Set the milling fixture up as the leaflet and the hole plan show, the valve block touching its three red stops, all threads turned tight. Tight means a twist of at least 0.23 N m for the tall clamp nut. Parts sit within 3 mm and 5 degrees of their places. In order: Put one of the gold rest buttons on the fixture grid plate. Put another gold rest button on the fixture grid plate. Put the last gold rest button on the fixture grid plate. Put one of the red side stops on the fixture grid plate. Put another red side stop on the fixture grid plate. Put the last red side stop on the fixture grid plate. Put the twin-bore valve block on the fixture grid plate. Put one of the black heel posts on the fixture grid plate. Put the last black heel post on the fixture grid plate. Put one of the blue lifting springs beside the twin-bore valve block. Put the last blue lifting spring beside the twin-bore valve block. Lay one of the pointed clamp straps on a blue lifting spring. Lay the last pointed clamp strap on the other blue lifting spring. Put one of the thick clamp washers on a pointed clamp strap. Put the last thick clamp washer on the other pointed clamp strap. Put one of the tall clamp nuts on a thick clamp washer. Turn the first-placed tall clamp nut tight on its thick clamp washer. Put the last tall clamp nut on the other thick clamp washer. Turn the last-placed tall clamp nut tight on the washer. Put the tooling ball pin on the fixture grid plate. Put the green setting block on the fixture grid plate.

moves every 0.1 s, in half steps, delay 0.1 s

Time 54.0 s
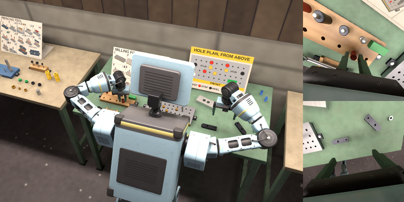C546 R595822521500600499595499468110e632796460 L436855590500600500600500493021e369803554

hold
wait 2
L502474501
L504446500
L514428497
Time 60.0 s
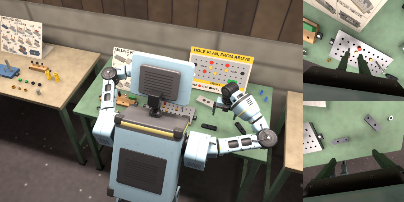C546 R595822521500600499595499468110e632796460 L500830586500600501600500492028e424787578

L400480531
L397488532
L396496534
L396502534e417512471
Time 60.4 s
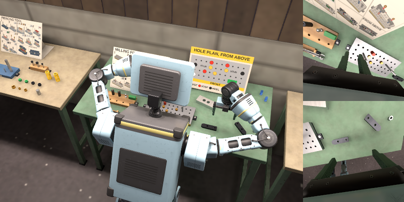C546 R595822521500600499595499468110e632796460 L478825592501600501600499492028e406787574

L397506532e422510467
L397508532
L397512532
L397514532
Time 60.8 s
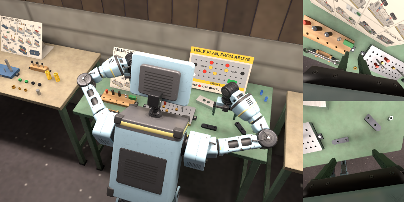C546 R595822521500600499595499468110e632796460 L456826599501600501600499492028e388790567

L399518533
L399522533
L399528533e452514460
L400530531
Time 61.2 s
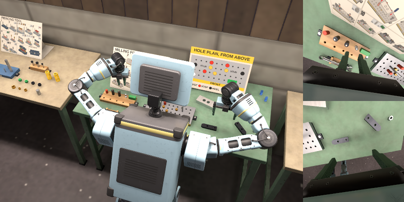C546 R595822521500600499595499468110e632796460 L434830606501600500600499492028e376796559

L403534531
L411542529
L423548525
L447550516
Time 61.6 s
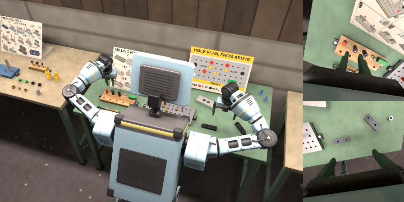C546 R595822521500600499595499468110e632796460 L413838612501600500600499492028e368799552

L470542510
L488522504
L497506501
hold
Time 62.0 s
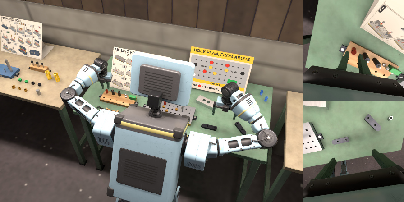C546 R595822521500600499595499468110e632796460 L405846614501600500600499493028e366802549

hold
L503512499
L504526500
L502534501
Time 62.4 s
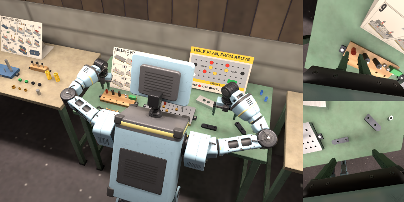C546 R595822521500600499595499468110e632796460 L406848614500600500600500493028e365802549

L500534500
L500526500
L500514500
hold
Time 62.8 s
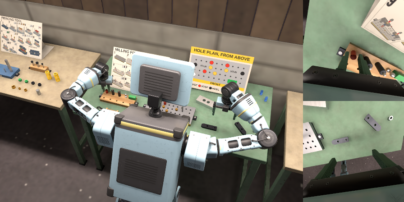C546 R595822521500600499595499468110e632796460 L406854614500600500600500493028e365804549

hold
L500500500500500500472
hold
hold
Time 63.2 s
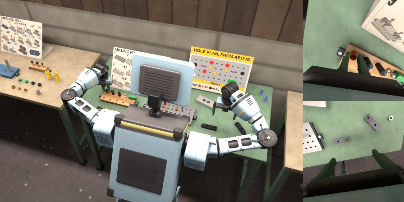C546 R595822521500600499595499468110e632796460 L406854614500600501600500493018e365804549

hold
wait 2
L499480497
L501460491
L509456468
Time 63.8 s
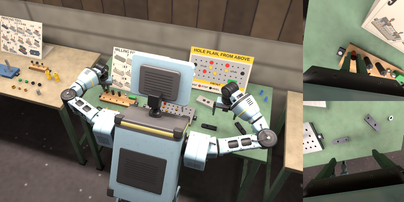C546 R595822521500600499595499468110e632796460 L406853614500600500600500493017e365804549

L519466443e480490476
L535470425e480492476
L551472416e488494481
L564474417e496494491
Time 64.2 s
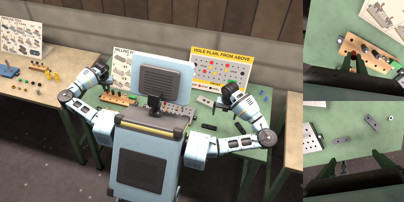C546 R595822521500600499595499468110e632796460 L410845604500600501600500493017e362802545

L572474423e506490506
L581478428e518486521
L585480433
L591480439
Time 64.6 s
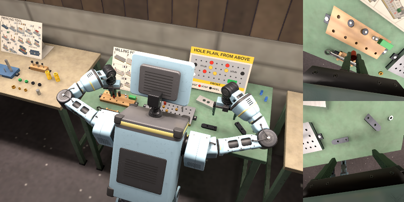C546 R595822521500600498595499468110e632796460 L425840587500600501600500493017e362800545

L595482444498500499500
L599484449
L601486453e570472561
L602486458e580468560
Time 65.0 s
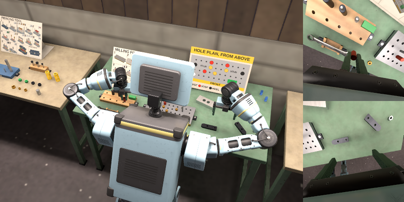C546 R595822521500600499595499468110e632796460 L445836575500600501600501493017e372796556

L603488464e591466558
L605492472
L608494476
L607498480
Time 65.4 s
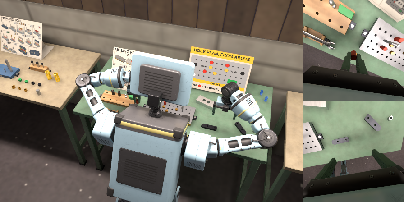C546 R595822521500600499595499468110e632796460 L467833567499600501600501493017e391789569

L608498486e613480531
L609500493e611482523
L608504497e608492516
L608510505e605498510
